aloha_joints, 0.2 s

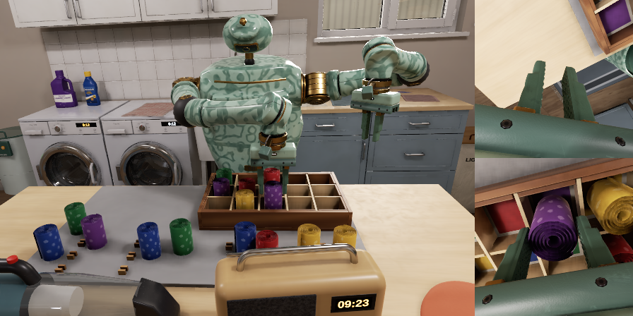R joints 99 -9 -80 55 -138 121 21, 543 74 107, 0 -1 -100, 1 -100 1, 49. L joints 130 67 -100 111 153 -127 46, 433 342 212, 0 -1 -100, -69 -72 0, 20. Torso joints 278. Base. Camera 1314 63 504, -92 -9 -37, -8 100 -4
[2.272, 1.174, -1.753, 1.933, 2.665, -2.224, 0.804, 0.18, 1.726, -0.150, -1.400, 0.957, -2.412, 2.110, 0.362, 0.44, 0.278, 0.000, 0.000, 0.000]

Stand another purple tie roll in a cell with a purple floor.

[2.272, 1.174, -1.753, 1.933, 2.665, -2.224, 0.804, 0.18, 1.686, -0.144, -1.407, 0.970, -2.422, 2.075, 0.385, 0.39, 0.278, 0.000, 0.000, 0.000]
